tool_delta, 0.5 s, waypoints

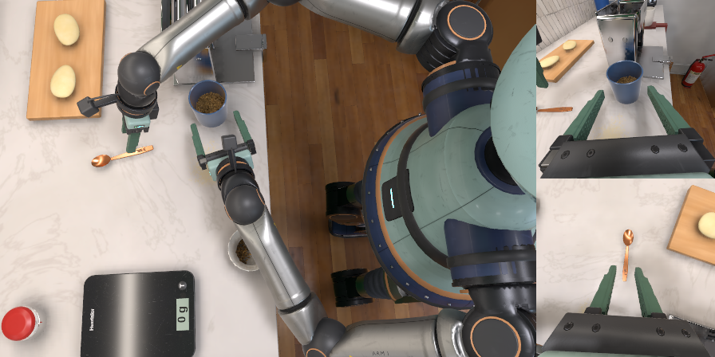R -271 880 325, -33 94 -13, -29 3 96, 34. L -97 886 360, -29 45 84, 95 0 32, 80. Camera 962, 1 96 26, 100 -1 0

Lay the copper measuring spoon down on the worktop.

R520497420500500500500 L530500457500500500500
